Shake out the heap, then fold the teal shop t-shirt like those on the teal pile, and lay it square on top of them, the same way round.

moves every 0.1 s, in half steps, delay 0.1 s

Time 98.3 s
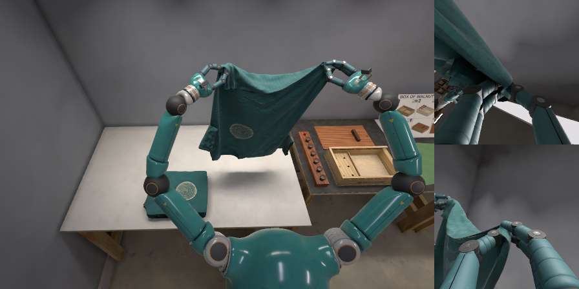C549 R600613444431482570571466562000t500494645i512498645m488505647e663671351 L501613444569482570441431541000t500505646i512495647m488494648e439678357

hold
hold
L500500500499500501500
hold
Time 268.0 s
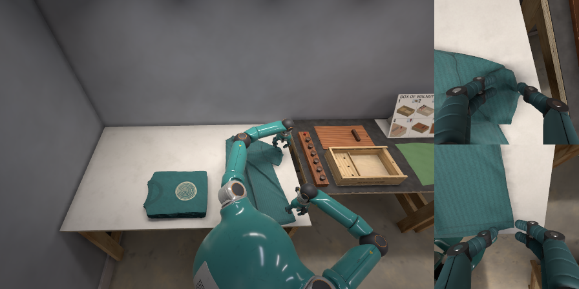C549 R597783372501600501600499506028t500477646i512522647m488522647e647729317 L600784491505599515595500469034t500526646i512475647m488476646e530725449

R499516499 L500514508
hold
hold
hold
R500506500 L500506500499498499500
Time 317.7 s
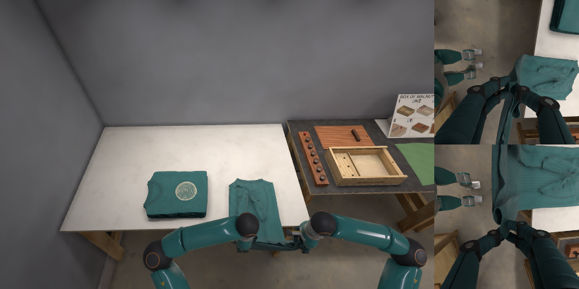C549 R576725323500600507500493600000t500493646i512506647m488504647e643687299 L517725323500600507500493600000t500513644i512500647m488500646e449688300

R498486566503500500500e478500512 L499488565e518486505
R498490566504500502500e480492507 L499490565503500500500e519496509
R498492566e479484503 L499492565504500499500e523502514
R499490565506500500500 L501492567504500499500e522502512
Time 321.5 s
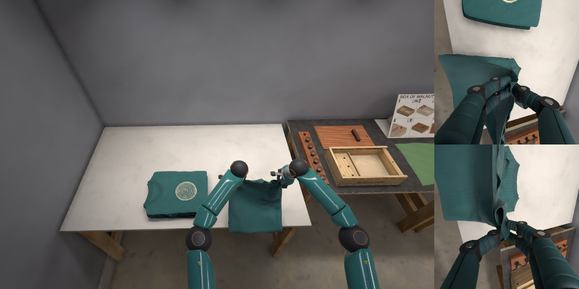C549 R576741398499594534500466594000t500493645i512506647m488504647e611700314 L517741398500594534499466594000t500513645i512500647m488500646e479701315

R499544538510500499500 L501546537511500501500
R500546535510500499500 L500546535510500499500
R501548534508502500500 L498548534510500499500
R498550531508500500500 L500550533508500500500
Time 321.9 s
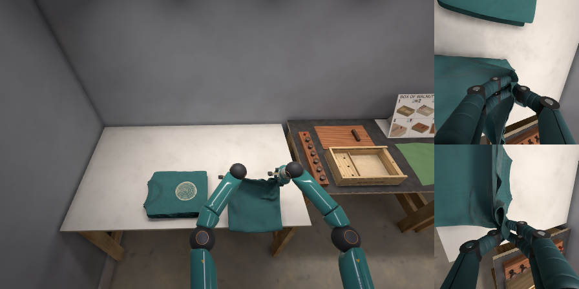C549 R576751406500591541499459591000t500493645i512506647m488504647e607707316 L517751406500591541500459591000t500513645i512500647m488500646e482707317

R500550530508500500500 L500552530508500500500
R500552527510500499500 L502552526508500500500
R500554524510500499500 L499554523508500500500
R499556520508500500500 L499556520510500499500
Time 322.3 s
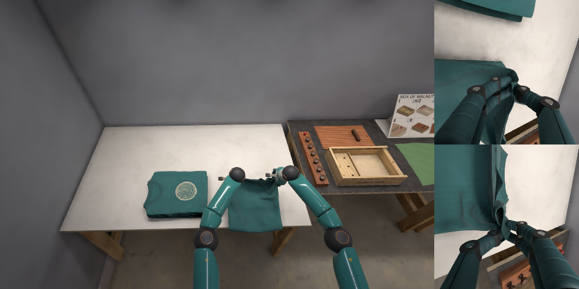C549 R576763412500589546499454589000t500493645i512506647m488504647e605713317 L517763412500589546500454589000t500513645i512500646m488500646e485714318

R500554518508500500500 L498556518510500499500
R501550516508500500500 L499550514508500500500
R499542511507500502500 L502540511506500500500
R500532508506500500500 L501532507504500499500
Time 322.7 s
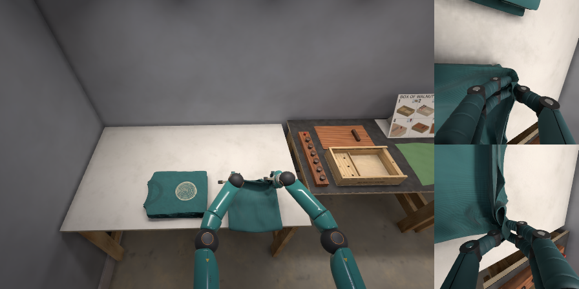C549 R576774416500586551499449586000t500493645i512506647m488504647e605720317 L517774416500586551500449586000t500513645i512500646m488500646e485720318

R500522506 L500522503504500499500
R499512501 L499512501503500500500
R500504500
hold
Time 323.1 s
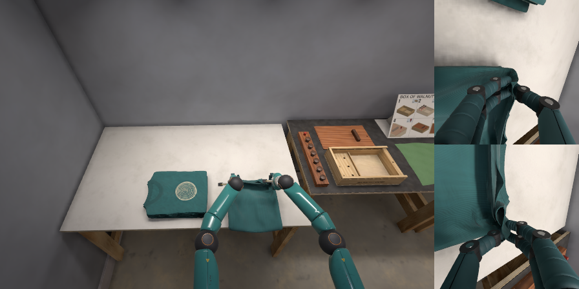C549 R575778417500585553499447585000t500493645i512506647m488504647e604722317 L516778416500585553500447585000t500513645i512500646m488501646e484722318

hold
hold
L500500500
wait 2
R500502503503500500500 L500504503
R500508506504500502500 L500510506503500500500
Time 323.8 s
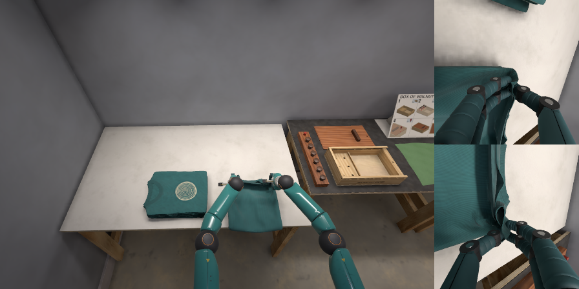C549 R576778417500585553499447585000t500493645i512506647m488504647e604722317 L517778416500585553500447585000t500513645i512500646m488501646e484722318

R500516508506500500500 L502516509506500500500
R498520510508500500500 L501520510508500500500
R498524510508500500500 L499522511510500499500
R502524511508502500500 L499524511510498499500
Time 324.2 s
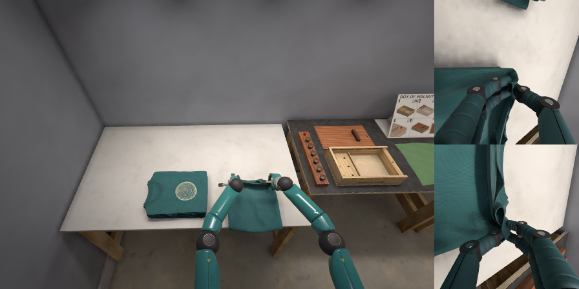C549 R576781419500582557499443582000t500493645i512506647m488504647e605725317 L517782418500582557500443582000t500513645i512500646m488501646e484725318

R499522511510500499500 L499524511508498500500
R500522508508500500500 L500524508508500500500
R500518506506500500500 L500518506
R500512503 L500510503506500500500
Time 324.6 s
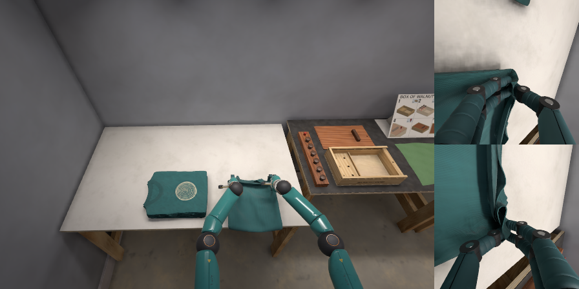C549 R576786421500579562500438579000t500493645i512506647m488504647e605728317 L517787420500579562500438579000t500513645i512500646m488501646e485728318

R499504501503500500500
hold
L500500500
hold
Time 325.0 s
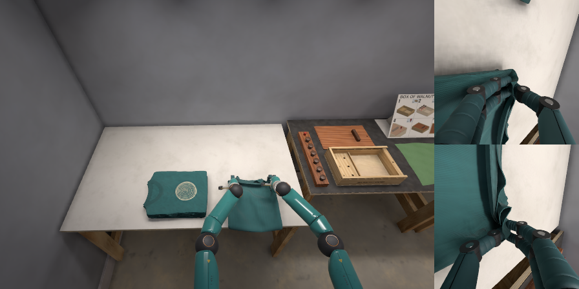C549 R576787421500578563500437578000t500493645i512506647m488504647e605728317 L517787421500577563500437577000t500513645i512500646m488501646e484728318

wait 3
R500488497497500500500 L500488497497500500500
R499474493494500500500 L500474494493500501500
R499460490490500501500 L499460490489500499500
R502452485487500501500 L499452484487500498500
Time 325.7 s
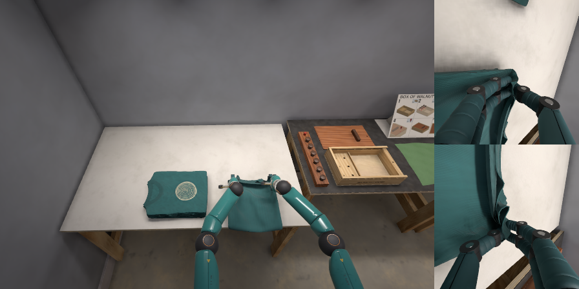C549 R575782420500580560500440580000t500493645i512506647m488504647e605725317 L517782419500580559500441580000t500513645i512500646m488501646e484725318

R501446480486500499500 L500444482487500501500
R500442476486500499500 L501442477487500501500
R499444472489500499500 L501444472489500499500
R500444467489498499500 L499444469489500499500
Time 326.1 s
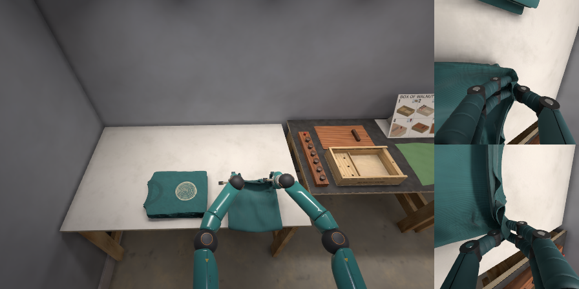C549 R576770415500585552500448585000t500493645i512506647m488504647e607717317 L517771414500585552500448585000t500513644i512500646m488500646e482718318

R500446465489498499500 L500446465489500499500
R502448463487500501500 L501448462487500501500
R502452460487500501500 L502452460487500501500
R499454457489500499500 L501454459489502499500
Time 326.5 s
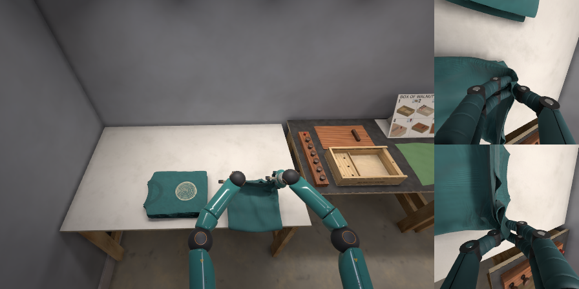C549 R576759407500590544499456590000t500493645i512506647m488504647e613709316 L517759406500590544500456590000t500513644i512500646m488500646e478710317

R499458455489500499500 L499458455489500499500
R500460452489500499500 L500458452489500499500
R501464448489500499500 L500462449489500499500
R501468448490500501500 L500468449489500499500
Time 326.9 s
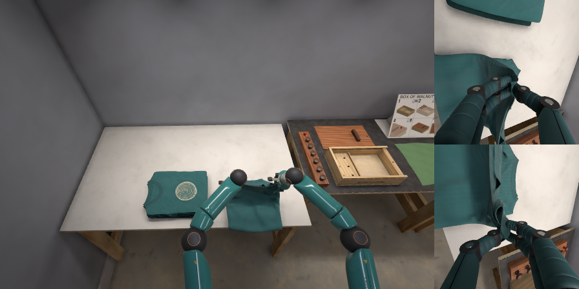C549 R576750396500593537499463593000t500493645i512506647m488504647e619703314 L517750396500593537500463593000t500513644i512500646m488500646e472704315

R500474452490500501500 L501474453490500501500
R501480459492500500500 L499478457493500501500e481478491
R499486469494500500500e515482492 L499484469494500500500e483484491
R501490477494500500500 L500490479494500500500e490488492
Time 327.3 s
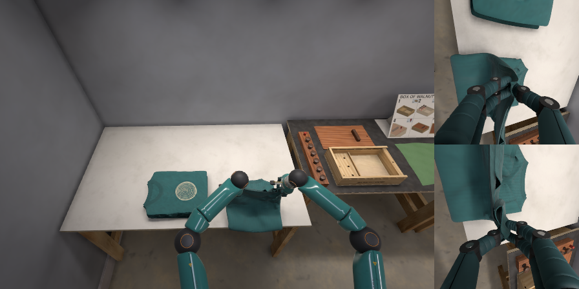C549 R576746387500595532500468595000t500493645i512506647m488504647e623699312 L517745387500595532500468595000t500513644i512500646m488500646e467700313

R501494489 L501496489
hold
R500500500 L500500500
hold
hold
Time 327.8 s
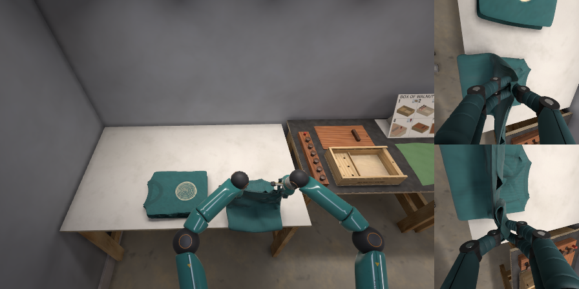C549 R576745386500595531500469595000t500493645i512506647m488504647e624698312 L517745385500595531500469595000t500513644i512500646m488500646e467699312

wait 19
R499502501
R500506508503500500500 L501506507503500500500
R501512516 L501512516
R500520524506500500500 L499520525504500499500
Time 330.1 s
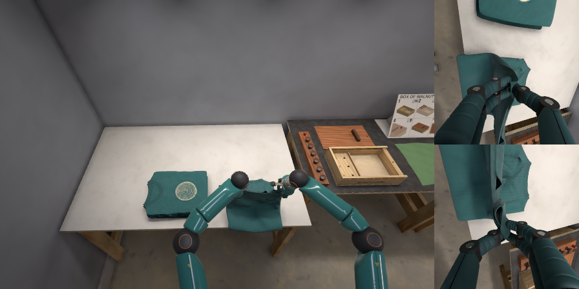C549 R576746387500595532500468595000t500493645i512506647m488504647e623699312 L517746386500595532500468595000t500513644i512500646m488500646e468700313

R498526531506500500500 L498526531506500500500
R498530534507500499500 L498532534508500500500
R500532535508500500500 L502534536508500500500
R500536535508500500500 L500536535508500500500
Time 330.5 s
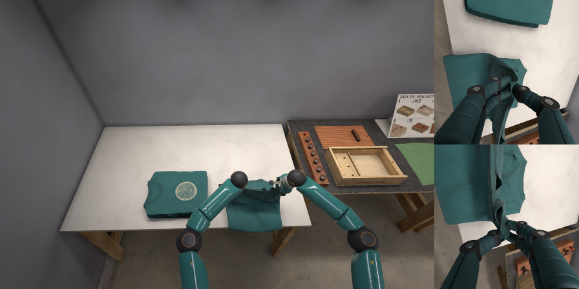C549 R576751394500593536499464593000t500493645i512506647m488504647e620703314 L517751393500593536500464593000t500513644i512500646m488500646e470704314

R501538534508500500500 L500538533508500500500
R500538533508500500500 L500538533508500500500
R498540531508500500500 L500540530507500499500
R500540530508500500500 L500542530507500499500
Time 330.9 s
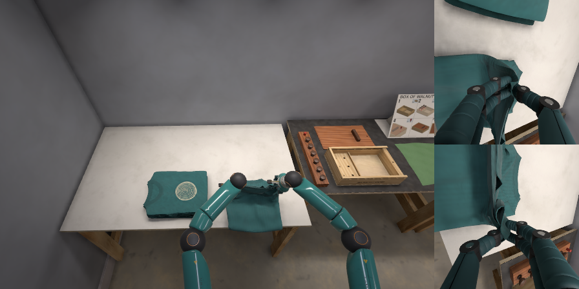C549 R576760401500591541499459591000t500493645i512506647m488504647e617708315 L517760400500591541500459591000t500513644i512500646m488500646e473709316

R501542528507500499500 L499544528507500499500
R500544527507500499500 L502544526508500500500
R499544523507500502500 L500544524508500500500
R500546521507500502500 L499546520506500500500
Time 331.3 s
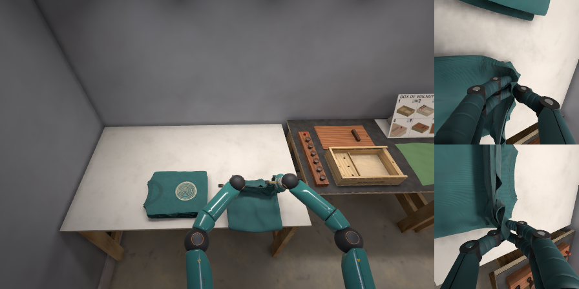C549 R575769407500589546499454589000t500493645i512506647m488504647e614714316 L517769406500589546500454589000t500513644i512500646m488500646e476715317

R502546520507500499500 L499548517506500500500
R498550515506500500500 L501548516506500500500
R499548514506500500500 L501548513506500500500
R501544510 L501544510504500499500
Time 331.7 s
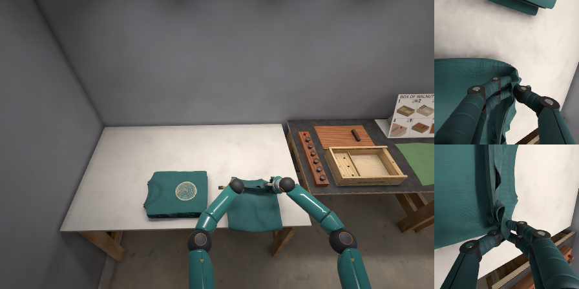C549 R576779410500587550500450587000t500493645i512506647m488504647e612721317 L517779410500587549500451587000t500513644i512500646m488501646e478721318

R501536507503500500500 L500536508504500499500
R500526506 L500528506503500500500
R500520503 L500520503
hold
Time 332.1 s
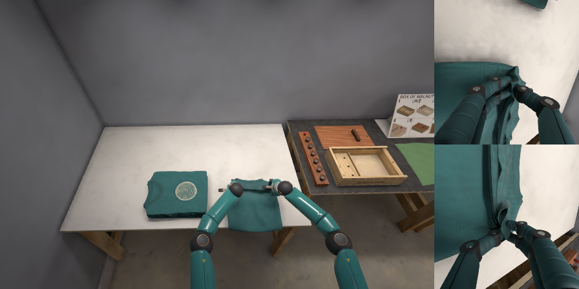C549 R576786412499586551499449586000t500493645i512506647m488504647e610724317 L517787411500586551500449586000t500513644i512500646m488501646e479725318

R500504500
hold
L500500500
hold
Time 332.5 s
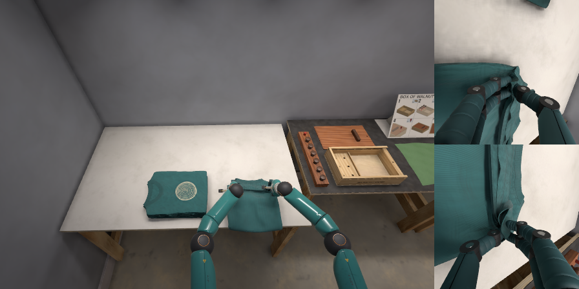C549 R576787412499586551499449586000t500493645i512506647m488504647e610725317 L517787411500586551500449586000t500513644i512500646m488501646e479725318

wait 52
R500486497 L500486497
R500470494497500500500 L500470494497500500500
R501452489494500500500 L499452490494500500500
R498444483494500500500 L501444483492500500500
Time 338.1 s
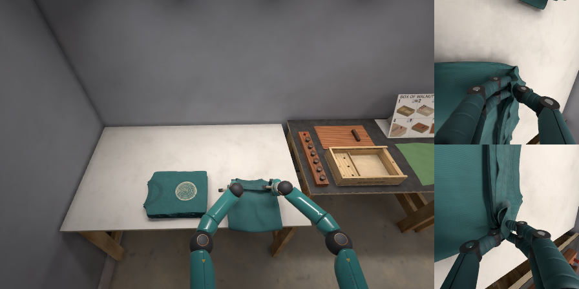C549 R576783411500587550499450587000t500493645i512506647m488504647e611721317 L517783411500586550500450586000t500513644i512500646m488501646e478722318

R500434479493500501500 L501434477492500500500
R501430475492500500500 L501430475492500500500
R502432469489500499500 L500430470490500501500
R498434464489500499500 L499432466489500499500
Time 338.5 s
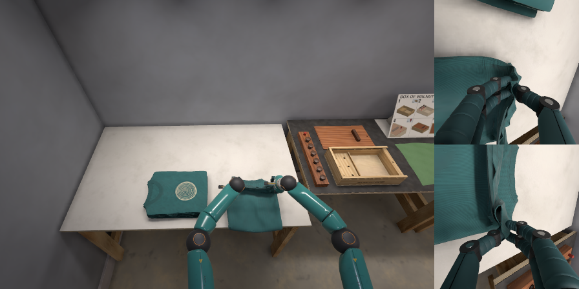C549 R576769406500589545500455589000t500493645i512506647m488504647e615713316 L517769406500589545500455589000t500513644i512500646m488500646e475714317

R501434462489500499500 L499436463489500499500
R499438457489500499500 L501438459487500501500
R501440453487500501500 L502438455487500501500
R501442453487500501500 L499440455489500499500
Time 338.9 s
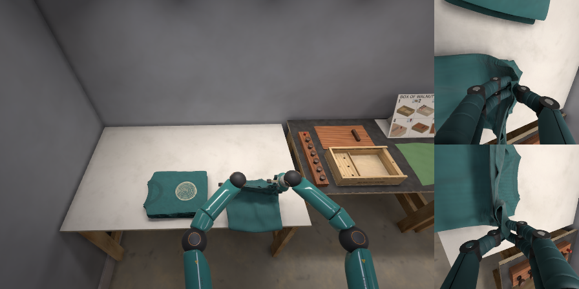C549 R575755398500593538500462593000t500493645i512506647m488504647e619704314 L517755397500593537500463593000t500513644i512500646m488500646e472705315

R501442453489500499500 L500444452489500499500
R498444450489500499500 L500444449487500501500
R501444448487500501500 L500444449487500501500
R501448448487500501500 L500446449489500499500
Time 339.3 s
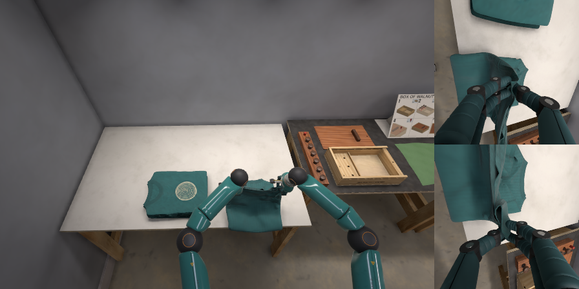C549 R575743387500595530500470595000t500493645i512506647m488504647e622697312 L517743387500596529500471596000t500513644i512500646m488500646e469699313

R500448446489498499500 L501446448489500499500
R500450443487498498500 L499450445487500501500
R502452442487500498500 L500452443487500501500
R500456441487500501500 L500456441489500499500
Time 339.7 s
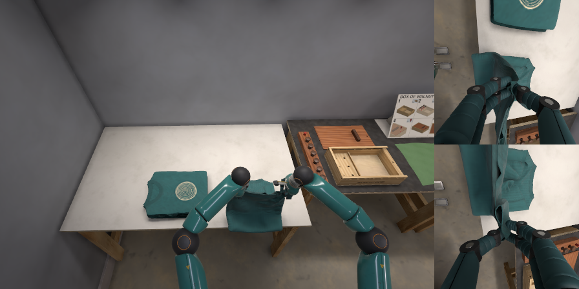C549 R576731375500598521499479598000t500493645i512506647m488504647e625691309 L517732375500598521500479598000t500513644i512500646m488500646e466693310

R500460438487500501500 L500458438489500499500
R501464435489500499500 L501464435490500501500e484476485
R502470442492500500500 L502470442492500500500e482478484
R503478449494500500500e518482484 L501478450492500500500e485480486
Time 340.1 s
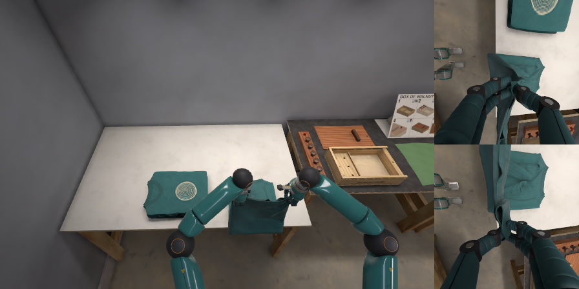C549 R576723362500599514499486599000t500493645i512506647m488504647e629687306 L517723361500599514500486599000t500513644i512500646m488500646e462688307

R501484462494500500500 L499484463e490490492
R500490473494500500500 L500490473496500501500e492496494
R501496486 L498496486
hold
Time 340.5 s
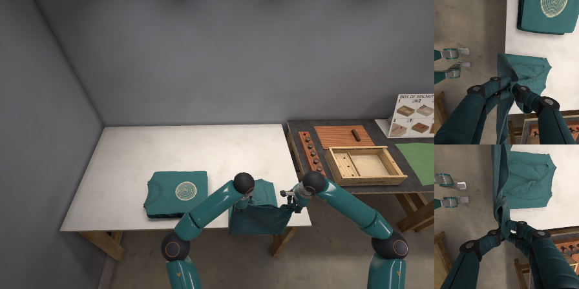C549 R576720354500599511500489599000t500493645i512506647m488504647e631685304 L517720354500599511499489599000t500513644i512500646m488500646e460686305

hold
hold
hold
hold
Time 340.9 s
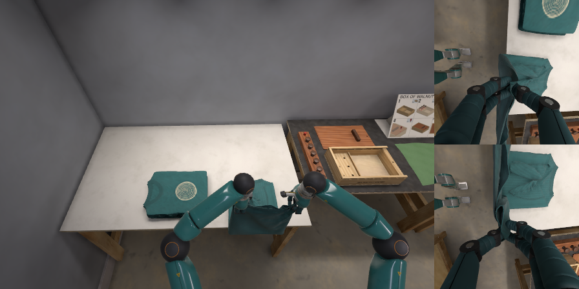C549 R576720354500599510500490599000t500493645i512506647m488504647e631685304 L517720354500599510499490599000t500513644i512500646m488500646e460686305

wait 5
R499508501 L501506501
R499518501 L501516501
R500528506 L501528504
R502536509 L500536508
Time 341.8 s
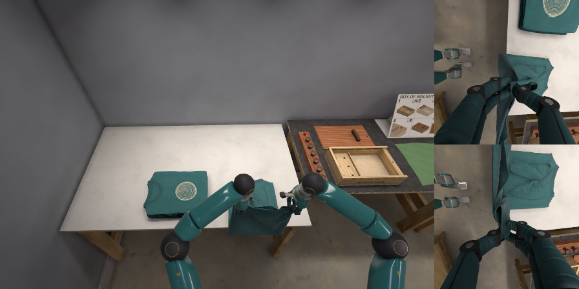C549 R576723355500599511499489599000t500493645i512506647m488504647e632686305 L517723354500599510499490599000t500513644i512500646m488500646e460688306

R499540511 L499540511
R499538514 L499538514
R499536517503500500500 L499538517501500499500
R499534520 L499534520503500500500
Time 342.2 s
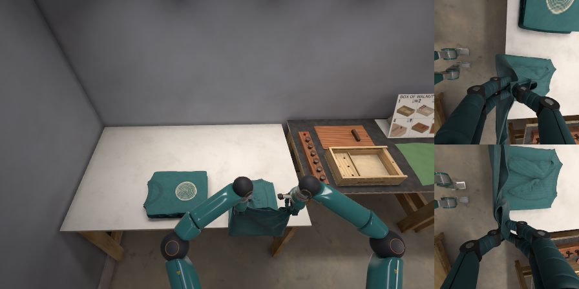C549 R576731358500599511499489599000t500493645i512506647m488504647e632690306 L517732357500599511499489599000t500513644i512500646m488500646e459692307

R499524517 L499524517503500500500
R501514513 L499514511
L500506506
R500502500
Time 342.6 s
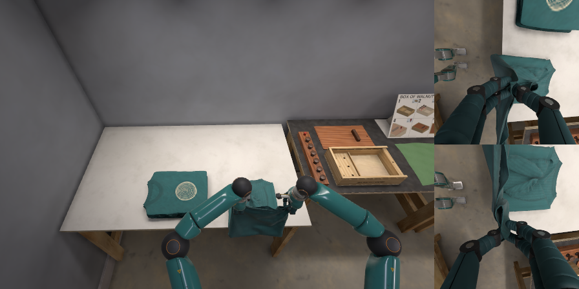C549 R576735360500599512499488599000t500493645i512506647m488504647e632692307 L517735360500599512499488599000t500513644i512500646m488500646e459694308

hold
R500500500
hold
hold
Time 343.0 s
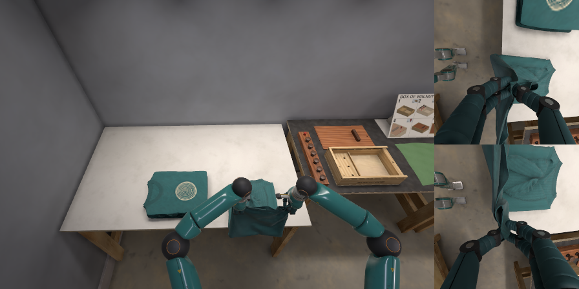C549 R576735360500599512499488599000t500493645i512506647m488504647e632692307 L517735360500599512499488599000t500513644i512500646m488500646e459694308

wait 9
R501502510503500500500 L501502510503500500500
R500504521506500500500 L500504521506500500500
R498508534508500500500 L500508533506500500500
R498510542508500500500 L499510541508502500500
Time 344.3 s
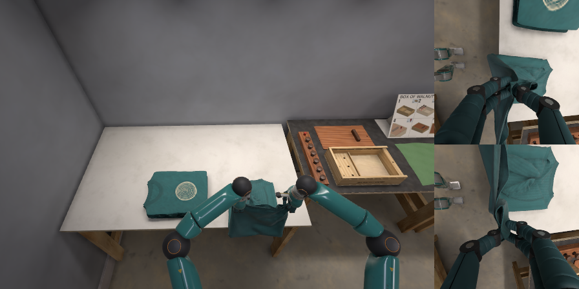C549 R576736364500599515499485599000t500493645i512506647m488504647e631693308 L517736364500599515499485599000t500513644i512500646m488500646e461694309

R499512547510500499500 L500514548510500499500
R499514550511500501500 L499516550511500501500
R500518551511500501500 L499518550511500501500
R500522551511500501500 L500522548511500501500
